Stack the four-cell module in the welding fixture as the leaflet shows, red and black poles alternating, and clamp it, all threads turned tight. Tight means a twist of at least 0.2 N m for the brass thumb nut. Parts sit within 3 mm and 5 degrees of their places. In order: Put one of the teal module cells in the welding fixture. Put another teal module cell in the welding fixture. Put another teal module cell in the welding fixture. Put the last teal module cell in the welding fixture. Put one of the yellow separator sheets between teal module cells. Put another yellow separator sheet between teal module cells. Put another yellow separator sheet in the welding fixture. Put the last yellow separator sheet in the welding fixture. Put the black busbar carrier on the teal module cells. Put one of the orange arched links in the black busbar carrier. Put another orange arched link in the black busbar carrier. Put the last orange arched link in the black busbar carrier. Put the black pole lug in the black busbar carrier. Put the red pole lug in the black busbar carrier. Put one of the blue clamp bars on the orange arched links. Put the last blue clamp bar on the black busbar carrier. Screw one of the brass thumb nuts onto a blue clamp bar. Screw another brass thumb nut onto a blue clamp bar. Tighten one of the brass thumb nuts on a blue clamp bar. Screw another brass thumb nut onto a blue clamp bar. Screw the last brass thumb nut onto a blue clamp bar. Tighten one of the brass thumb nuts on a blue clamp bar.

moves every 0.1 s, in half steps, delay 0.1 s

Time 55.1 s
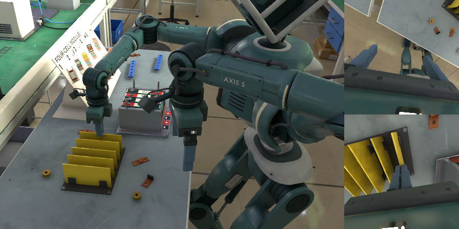C535 R450687488500600500509500600002e487614551 L515626398500600500483500599110e576569356

R500446500
R502410501499498502500
R505386504
R511374512497500500500
R520376522
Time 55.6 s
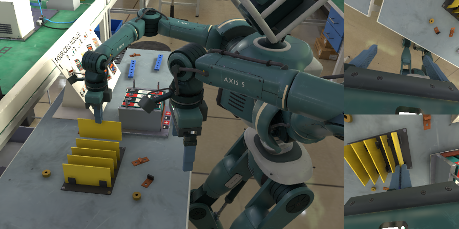C535 R450670488499600499508501600002e488607553 L515626398500600500483500599110e576569356

R538388542
R553408558
R569442576e548476579
R579474589e561492595
R582498592
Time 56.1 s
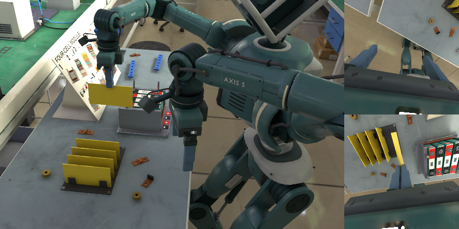C535 R459645498499600498508502600002e497596567 L515626398500600500483500599110e576569356

R579510587
R565520572
R549528554
R530534533
R516532516
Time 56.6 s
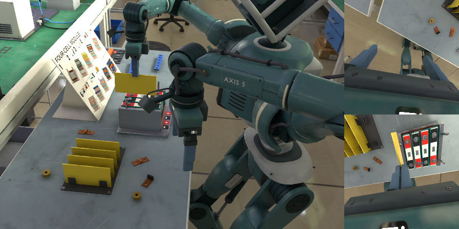C535 R480647521499600498508503600002e513601588 L515626398500600500483500599110e576569356

R505518507
R502506501
hold
hold
R501502498
R504504495
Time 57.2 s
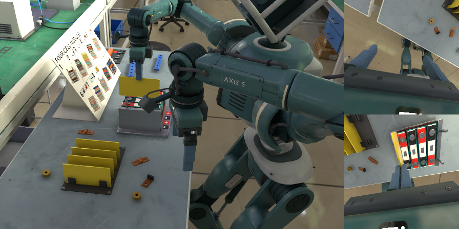C535 R482651523500600498508502600002e515603590 L515626398500600500483500599110e576569356

R506504492
R505504494
R501504498
R500506500501500498500
R500510500
